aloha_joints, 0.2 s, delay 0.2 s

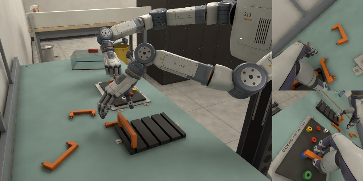R joints 80 44 -92 52 -49 75 89, 621 -312 46, 1 6 -100, 2 100 6, 7, tips 15 35 123, 24 57 125, 7 57 124, -10 43 56, -22 42 51. L joints 62 -3 -49 56 17 -75 42, 721 -22 64, 2 0 -100, -100 1 -2, 96, tips 15 11 123, 21 -102 125, 4 -105 125, -13 -105 122, -28 -103 103. Torso joints 699. Base. Camera 928 619 470, -36 -82 -44, -91 41 -1
[1.086, -0.047, -0.857, 0.980, 0.302, -1.310, 0.737, 1.00, 0.015, 0.011, 0.123, 0.021, -0.102, 0.125, 0.004, -0.105, 0.125, -0.013, -0.105, 0.122, -0.028, -0.103, 0.103, 1.401, 0.776, -1.612, 0.903, -0.847, 1.316, 1.550, 0.07, 0.015, 0.035, 0.123, 0.024, 0.057, 0.125, 0.007, 0.057, 0.124, -0.010, 0.043, 0.056, -0.022, 0.042, 0.051, 0.699, 0.000, 0.000, 0.000]

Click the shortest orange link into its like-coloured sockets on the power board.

[1.088, -0.047, -0.857, 0.980, 0.303, -1.313, 0.736, 1.00, 0.015, 0.012, 0.124, 0.021, -0.104, 0.125, 0.004, -0.105, 0.125, -0.012, -0.105, 0.122, -0.028, -0.103, 0.103, 1.416, 0.786, -1.617, 0.925, -0.857, 1.327, 1.572, 0.00, 0.023, 0.084, 0.090, 0.018, 0.028, 0.109, 0.004, 0.032, 0.109, -0.010, 0.043, 0.056, -0.022, 0.042, 0.051, 0.698, 0.000, 0.000, 0.000]
